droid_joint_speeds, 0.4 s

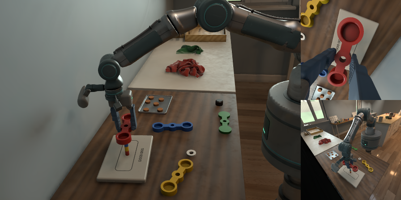R joints -23 62 59 -2 62 97, 689 276 148, -3 -4 -100, 96 28 -4, 41. Torso joints 272. Base. Camera 233 1086 725, 33 -83 -45, -94 -35 -6

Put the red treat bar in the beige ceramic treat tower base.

[0.00, 0.03, -0.04, -0.01, 0.00, 0.07, 0.65, 0.000, 0.000, 0.000, 0.000]
